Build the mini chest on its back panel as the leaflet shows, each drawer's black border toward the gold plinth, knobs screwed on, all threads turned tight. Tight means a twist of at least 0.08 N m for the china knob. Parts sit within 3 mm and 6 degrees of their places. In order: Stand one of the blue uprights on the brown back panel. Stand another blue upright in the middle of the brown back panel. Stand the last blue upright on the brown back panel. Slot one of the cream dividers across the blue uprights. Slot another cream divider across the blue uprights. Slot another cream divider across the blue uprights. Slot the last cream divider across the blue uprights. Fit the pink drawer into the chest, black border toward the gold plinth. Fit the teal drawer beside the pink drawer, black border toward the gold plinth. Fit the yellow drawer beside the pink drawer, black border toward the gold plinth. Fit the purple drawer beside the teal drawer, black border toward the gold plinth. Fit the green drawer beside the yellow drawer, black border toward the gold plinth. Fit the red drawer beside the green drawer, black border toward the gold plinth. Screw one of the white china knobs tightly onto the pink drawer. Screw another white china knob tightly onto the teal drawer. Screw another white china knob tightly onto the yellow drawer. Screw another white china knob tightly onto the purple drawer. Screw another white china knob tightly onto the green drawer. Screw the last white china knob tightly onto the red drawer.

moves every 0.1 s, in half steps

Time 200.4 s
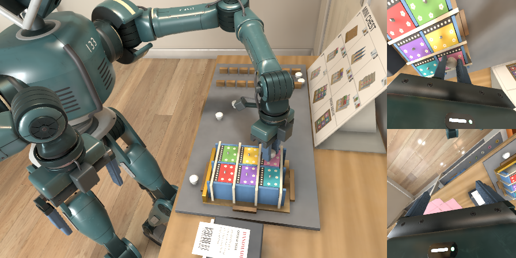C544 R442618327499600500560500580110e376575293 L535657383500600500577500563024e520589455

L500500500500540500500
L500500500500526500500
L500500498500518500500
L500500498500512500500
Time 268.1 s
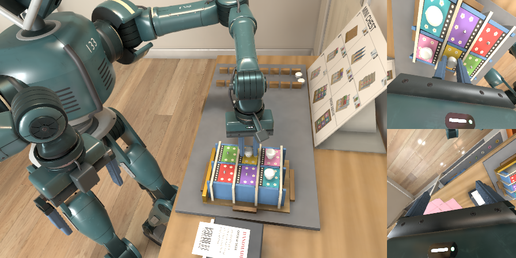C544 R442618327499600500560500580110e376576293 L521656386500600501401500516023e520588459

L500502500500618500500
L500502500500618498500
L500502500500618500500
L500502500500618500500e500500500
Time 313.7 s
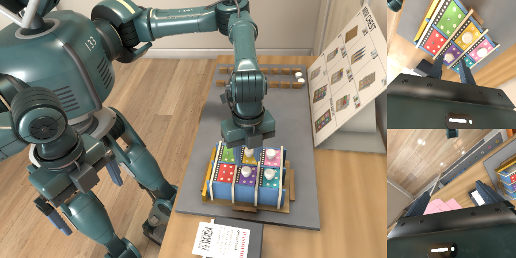C544 R442618327499600500560500580110e376576293 L519647373500600499597500526037e519588447

L542500579500450500500e506494580
L553500598500436500500
L556500608500430502500
L558500610500430502500
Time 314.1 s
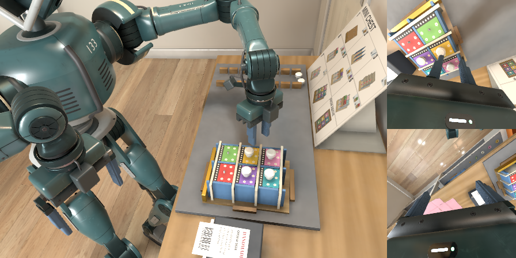C544 R442618327499600500560500580110e376576293 L529647393500600499576501565037e519587467

L558500610502430500500
L558500610502428500500
L558500610500428500500
L558500610500430500500e473502574
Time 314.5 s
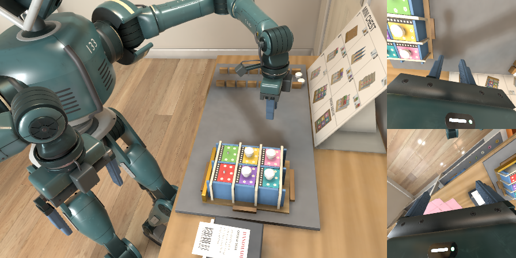C544 R442618327499600500560500580110e376576293 L542647417500600499531500595037e515589487

L558500610500430502500
L558500610500430502500
L558502612500430500500
L558500612502428500500
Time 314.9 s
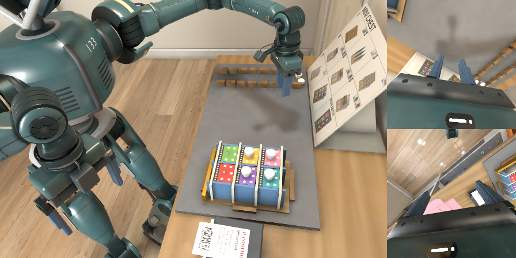C544 R442618327499600500560500580110e376576293 L554647441500600499478501597037e508591500

L558500610502428500500
L558500608500430500500
L558500610500430500500
L556500610500430500500
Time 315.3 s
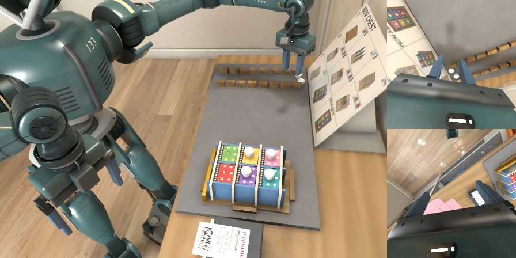C544 R442618327499600500560500580110e376576293 L567647465500600500430500572037e504592506

L556500610500430500500
L555500604502434500500
Re500502500 L550500592502440500500e514492480
L539504570502454498500
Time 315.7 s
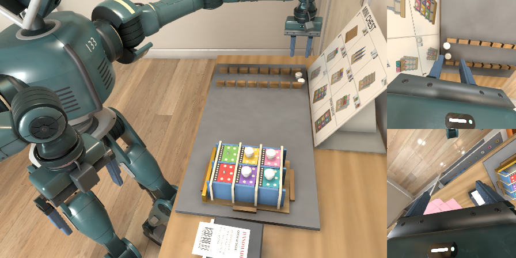C544 R442618327499600500560500580110e376576293 L578647488499600500404499529037e506592504

L525512541502472498500
L512536519500486500500
L505560505
L502574500
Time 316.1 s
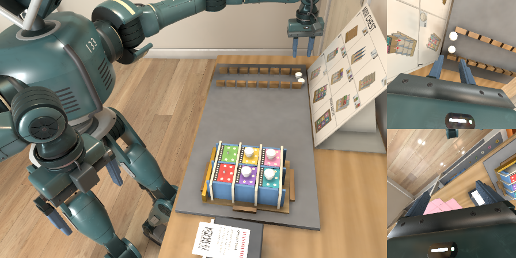C544 R442618327499600500560500580110e376576293 L581655494499600500401499515037e508593501

L502576498
L500560498
L500536500
L500516500
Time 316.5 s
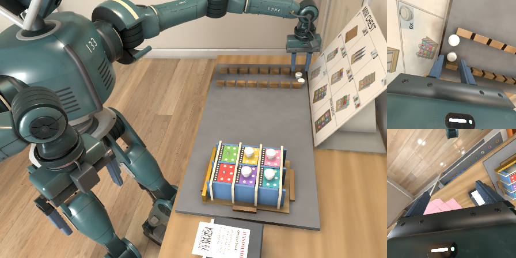C544 R442618327499600500560500580110e376576293 L581667494499600500401499515037e509597499

hold
hold
hold
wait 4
L500506500
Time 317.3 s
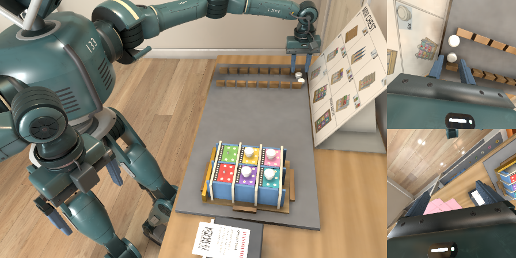C544 R442618327499600500560500580110e376576293 L581668494500600500401500515037e509598499

L498512498
L498520498
L500526500
L500522500
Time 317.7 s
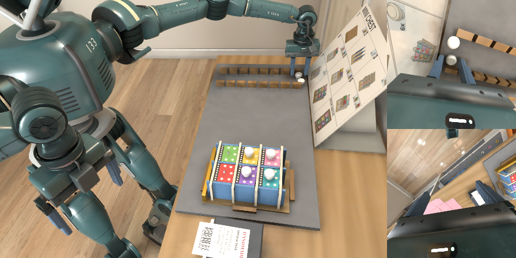C544 R442618327499600500560500580110e376576293 L581672494500600500401500515037e509599499

L500514500
L500506500
hold
hold
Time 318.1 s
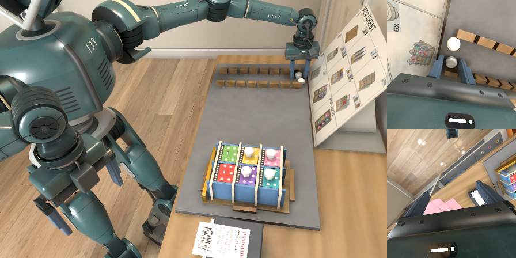C544 R442618327499600500560500580110e376576293 L581674494500600500401500515037e509600498

L500500500500500500479
hold
hold
hold
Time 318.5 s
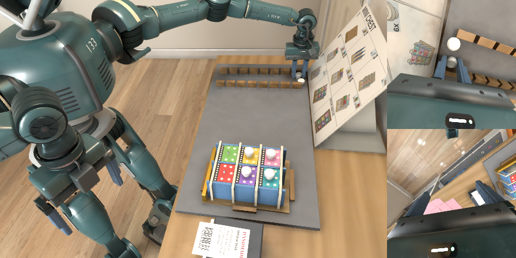C544 R442618327499600500560500580110e376576293 L581674494500600500401500515024e509600498

hold
hold
hold
L500500500500500500490
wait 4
L500490500
L500474500
L500440500
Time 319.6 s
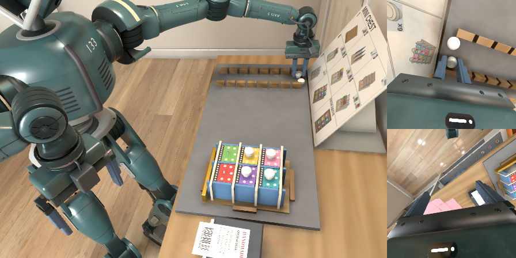C544 R442618327499600500560500580110e376576293 L581671494500600500401500515023e509599499

L500412500
L498398502
L498400502
L498422496500498500500
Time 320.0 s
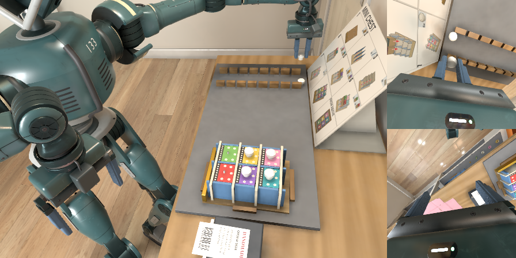C544 R442618327499600500560500580110e376576293 L581651494500600500401500515023e507593502

L493452489502492500500
L476478467500474500500
L459494443500456502500
L443498418500438502500
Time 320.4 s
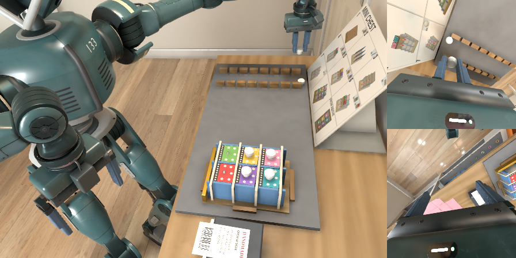C544 R442618327499600500560500580110e376576293 L576644487500600501400500497023e504592506

L431500402498426502500
L424502397498420502500e486498514
L424502395498418502500e495494505
L424500393498418502500e503494496
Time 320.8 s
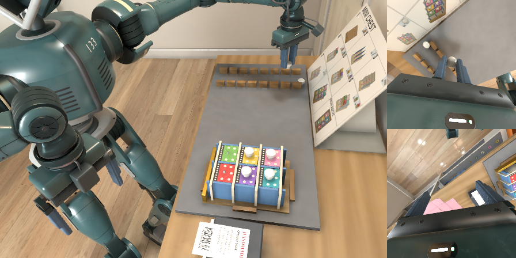C544 R442618327499600500560500580110e376576293 L561644465500600501418501442023e502591509

L424502393498418502500
L424502393498418502500
L424502393498418502500
L424500393498418502500
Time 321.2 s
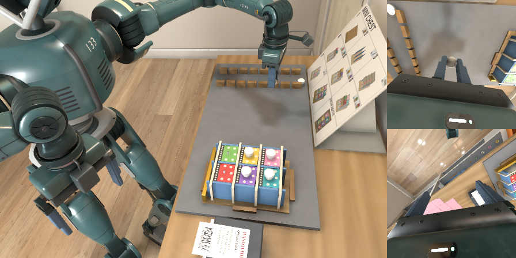C544 R442618327499600500560500580110e376576293 L545644442500600501467501406023e505591505

L424500395498418502500e532482448
L424502395500416502500
L426500394500416500500
L424500395498418500500
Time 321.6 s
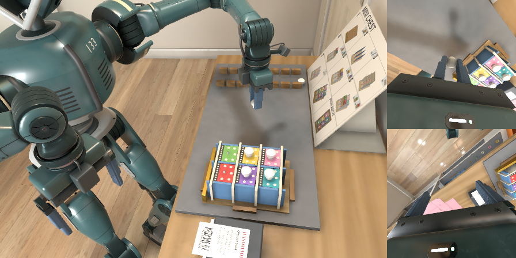C544 R442618327499600500560500580110e376576293 L528644419500600501528501404023e513587491

L424500397498418502500
L427500398498420502500
L431500404500424502500e518482405
L446502424500438502500
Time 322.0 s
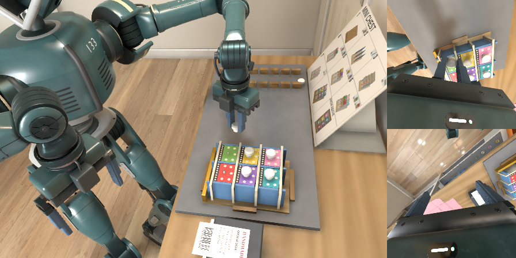C544 R442618327499600500560500580110e376576293 L514644399500600500572500431023e518584470

L463508448498458500500
L480526472498478500500
L495540491500492500500
L500538498
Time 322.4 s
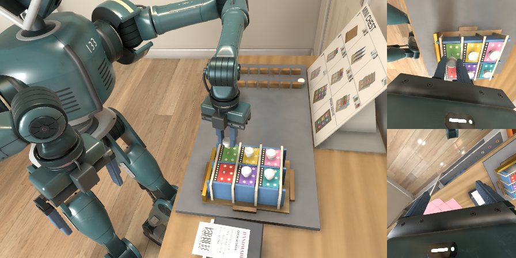C544 R442618327499600500560500580110e376576293 L507648389500600500588500452023e519585462

L500526500
L500514500
hold
hold
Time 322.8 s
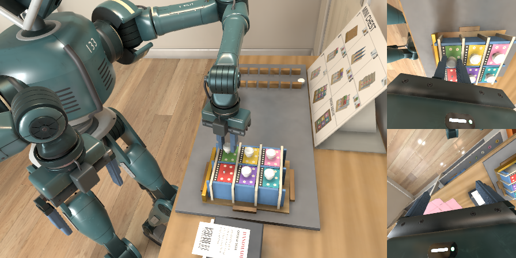C544 R442618327499600500560500580110e376576293 L507653389500600500588500452023e519587461

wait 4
L500502502
L500504502
L500506502
L500506502500498500500
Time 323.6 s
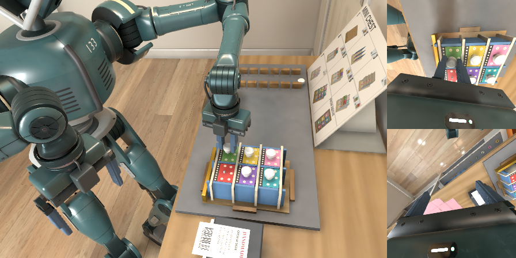C544 R442618327499600500560500580110e376576293 L508654389500600500588500453023e519587462

L500508500
L500508500
L500508500
L500504500500508500500
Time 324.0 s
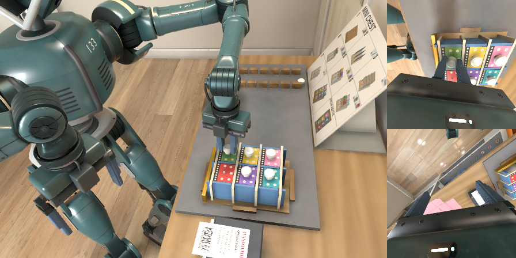C544 R442618327499600500560500580110e376576293 L508655389500600500588500453023e520588462

L500504500500550500500
L500504500500594500500
L500504502500614500500e500500502
L500504502500618500500
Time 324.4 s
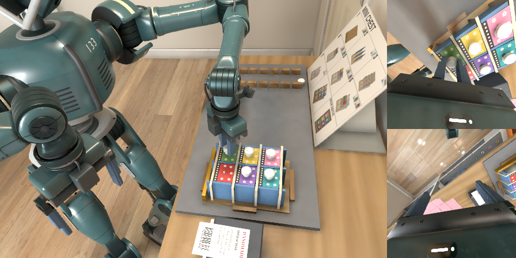C544 R442618327499600500560500580110e376576293 L508655389500600500539500408023e520588462

L500504502500618500500
L500504500500618500500
L500504502500620500500e500502500
L500504502500620500500
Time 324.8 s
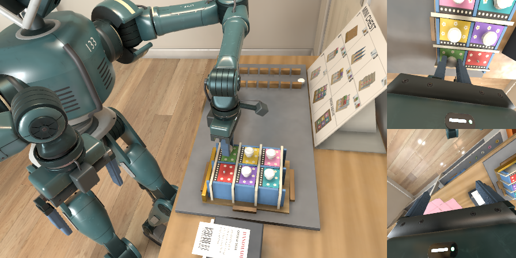C544 R442618327499600500560500580110e376576293 L508655389500600500463500407023e520589462

L500504502500620500500
L500504502502618500500e500500500
L500504502502618500500
L500504502502618500500
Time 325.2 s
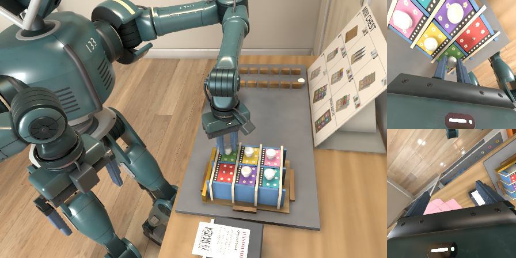C544 R442618327499600500560500580110e376576293 L507655389500600500402500480023e520589462

L502504502502618500500
L502504502502620500500e500498498
L502504502502618500500
L502504502502618498500
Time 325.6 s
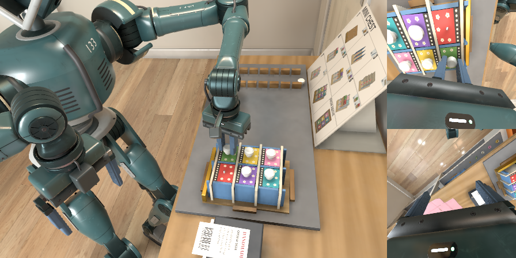C544 R442618327499600500560500580110e376576293 L507655389500600500423500563023e520589462

L502504502500618498500
L502504502500618500500e500500500
L502504502502618498500
L502504502500618498500
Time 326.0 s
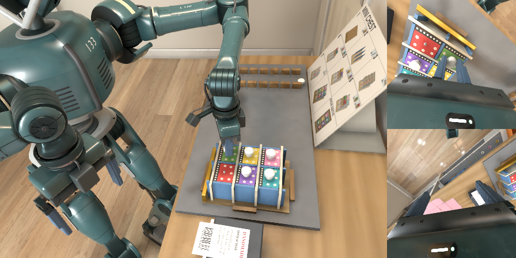C544 R442618327499600500560500580110e376576293 L508655389500600500500500600023e520589462

L500504502500618500500
L500504500500618500500e500500498
L500504500500620498500
L500504500500620498500
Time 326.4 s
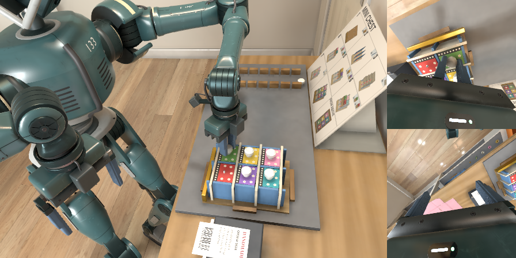C544 R442618327499600500560500580110e376576293 L508655389500600500570500571023e520590462

L500504500500618500500
L500504500500610500500e500500498
L500504500500570500500
hold
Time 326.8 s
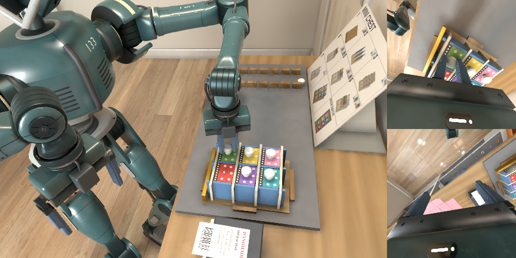C544 R442618327499600500560500580110e376576293 L508655389500600500600500505023e520590462

L500504500500504500500
hold
L500504500500500500510
L500504500500500500508
hold
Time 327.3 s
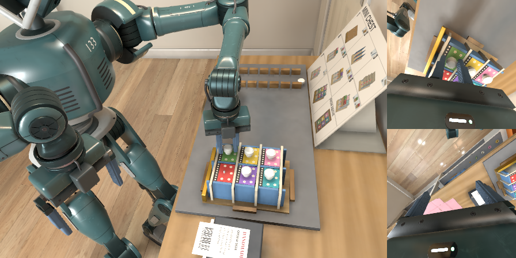C544 R442618327499600500560500580110e376576293 L508656389500600500600500504031e520590462

hold
L500500500500492500500
L500500500500450500500
L500500500500406500500
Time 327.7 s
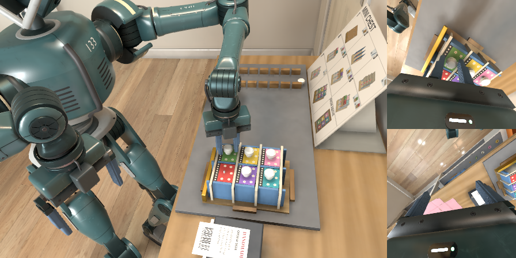C544 R442618327499600500560500580110e376576293 L508656389500600500598500520031e520590462

L500500500500386500500e500496500
L500500500500382500500
L500500500500382500500
L500500500500382500500e500498500
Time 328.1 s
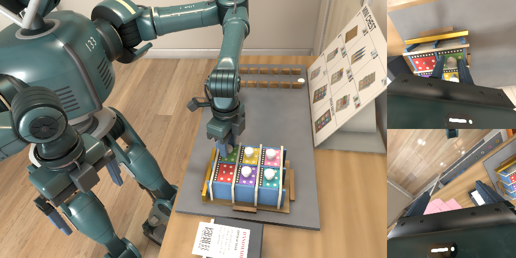C544 R442618327499600500560500580110e376575293 L508656389500600500548499588031e520590462

L500500500498382500500
L500498500498382500500
L500500500500382500500e499498496
L500500500500382502500
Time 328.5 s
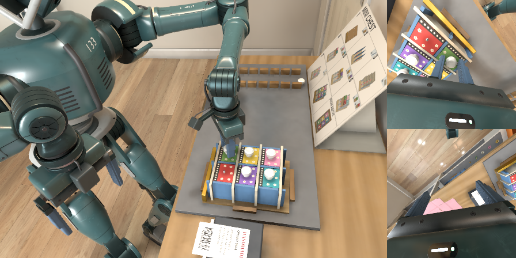C544 R442618327499600500560500580110e376576293 L508656389501600500462500592031e520590462

L500500500500382500500
L500500500500382500500e500496500
L500500500500382500500
L500498500500382500500
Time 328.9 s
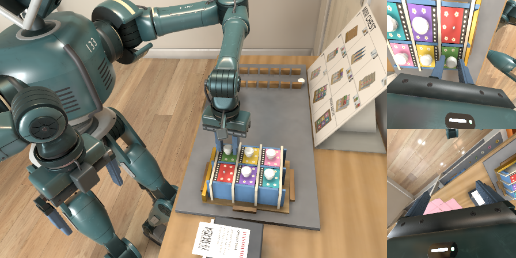C544 R442618327499600500560500580110e376576293 L508656389500600501404500528031e520589462

L500500500500382500500
L500500500500382500500e500496500
L500500500500382500500
L500500500500384500500
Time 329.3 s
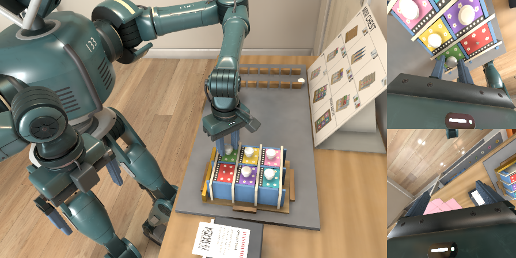C544 R442618327499600500560500580110e376576293 L508656389500600501418500443031e520589461

L500500500500384500500
L500500500500382500500e500496502
L500500500500382500500
L500500500500382500500
